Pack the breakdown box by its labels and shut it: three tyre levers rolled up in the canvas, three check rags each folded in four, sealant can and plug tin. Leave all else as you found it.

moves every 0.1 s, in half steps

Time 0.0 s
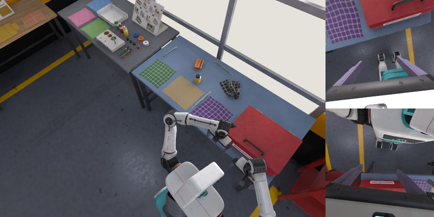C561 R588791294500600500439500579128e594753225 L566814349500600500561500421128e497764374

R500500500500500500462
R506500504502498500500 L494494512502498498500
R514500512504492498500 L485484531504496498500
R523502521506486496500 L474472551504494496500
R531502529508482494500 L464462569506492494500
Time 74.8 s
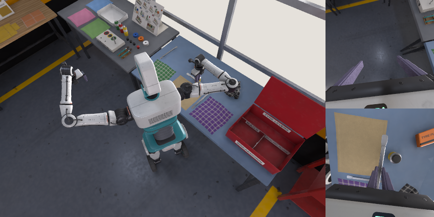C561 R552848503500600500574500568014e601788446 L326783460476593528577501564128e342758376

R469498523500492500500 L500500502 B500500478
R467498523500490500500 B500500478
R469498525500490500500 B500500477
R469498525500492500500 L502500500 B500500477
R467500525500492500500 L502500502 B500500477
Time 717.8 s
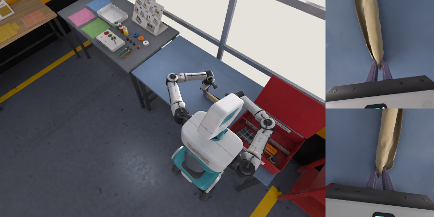C561 R618875435500600500572500569016e642788367 L571875485500600500428500431012e499794467

R500502500500500500497
hold
R500502500500500500497
hold
R500502500500500500497
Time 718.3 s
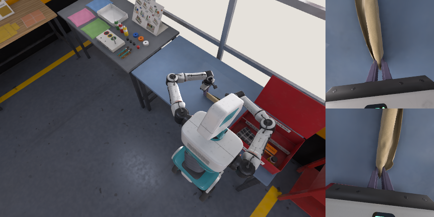C561 R618875435500600500572500569010e643788367 L571875485500600500428500431012e499794467

hold
hold
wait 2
R500502502500500500496 L500502500500500500495
hold
R500502500
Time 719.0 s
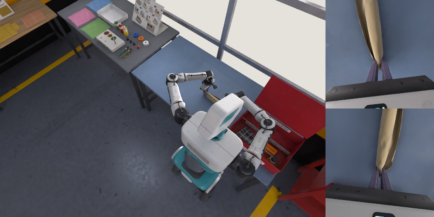C561 R618875435500600500572500569008e642788367 L571875485500600501428501430010e499794467

hold
R500502502500500500497
L500502500498500500496
hold
hold
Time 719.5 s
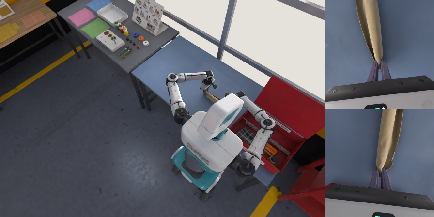C561 R618875435500600500572500569007e642788367 L571874485500600500428500430010e499794467

R500494500 L502496500
R500486500 L502488500
R500482502 L500482500
R500478502 L500478500500500500497
R500478500 L502478500500500500497
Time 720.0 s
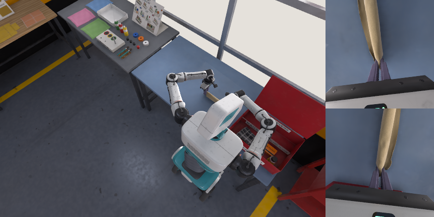C561 R618871435500600500572500569007e643787366 L571871485500600500428499431007e498793467

R500478500 L502480500
R500486500 L500486500
hold
hold
hold
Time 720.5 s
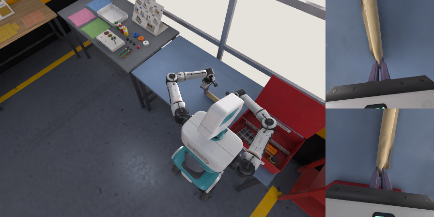C561 R618869435500600500572500569007e643785366 L571869485500600500428500431006e498793467

hold
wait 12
L500496498
R500492500 L500490498
R500484500 L500484500
R500478500 L500476500
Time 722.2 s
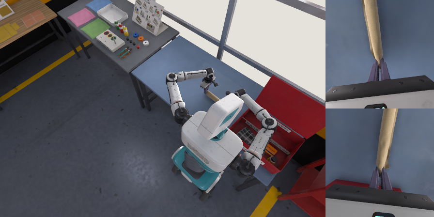C561 R618867435500600500572500569007e643784366 L571867485500600500428500431006e498792467

R500474500 L500472500e498484500
R500472500 L502470500
R498472498 L500468498
R498474498 L500470498
R500474500 L500470500
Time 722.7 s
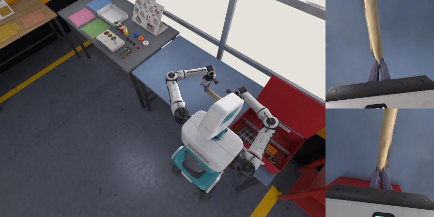C561 R618860435500600500572500569007e643780366 L571859485500600500428500431006e498789467

R500478500 L500476500
R500484500 L500484498
L500490498
R500496500
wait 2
L500498500
R500496500 L500496500
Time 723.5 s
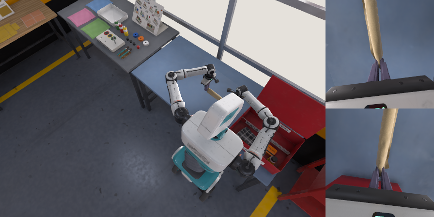C561 R618858435500600500572500569007e643779365 L571856485500600500428500430006e498788467

R500486500 L500486500
R500472500 L502472500
R500458498 L502458498
R500450498 L500450498
R502446496 L502446496
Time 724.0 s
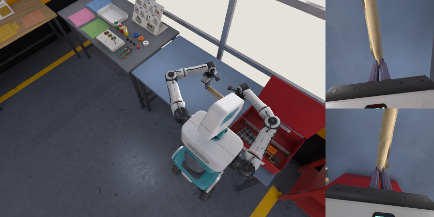C561 R619850435500600500572500569007e643775365 L571849485500600500428500431006e498786467

R506446496 L506446494
R510448492 L510448492
R512450488 L514450488e514474500
R517454483 L519452481e516476499
R521456479 L523454479
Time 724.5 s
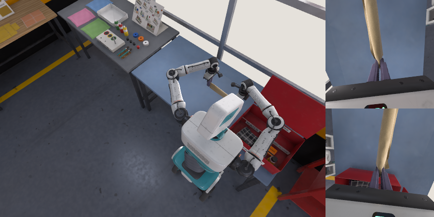C561 R622836433500600500572500569007e645769361 L574835482500600500428500430006e501780467

R527462475 L529464475
R531472471 L533472469
R535480467 L535478467
R535486465 L537484465
R537490465 L539490463
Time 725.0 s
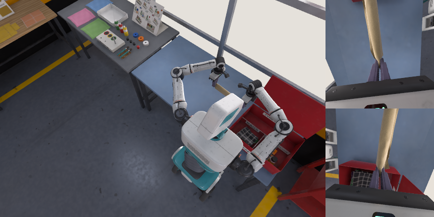C561 R629830425500600500572500569007e652765352 L582828475499600500428500430006e510777468

R539494465 L539496463
R537496465e525494463 L537498463
R537498465e523494463 L537498463e532490497
R537498465e523498463 L539498463e534488497
R537498463e523500463 L539498463
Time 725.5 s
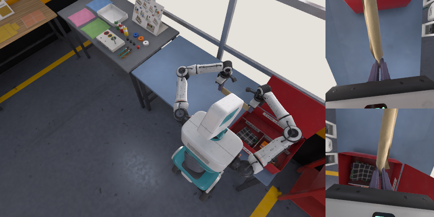C561 R641829415500600500572500569007e660764342 L593828464499600500428500431006e520775467

R537498463 L539498463
R537498465 L539498463
R537498465 L539496465
R537498465 L537498465
R537498465 L537498463
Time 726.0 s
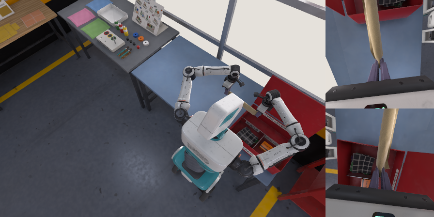C561 R652829405500600500572500569007e665765330 L604828454499600500428499430006e531774465

R533498465 L535498465
R519498477 L521498479
L508498492
hold
hold
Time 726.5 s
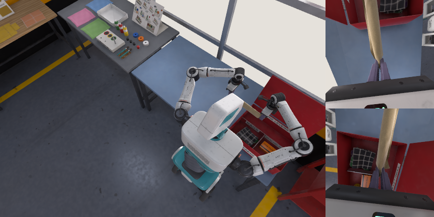C561 R656829400500600500572500569007e667766325 L608828449499600500428500430006e536774463

hold
R516498485 L515496483
R531496471 L531496469e532490487
R539498463 L541498463500500498500e539490483
R539498463 L541498463e537494483
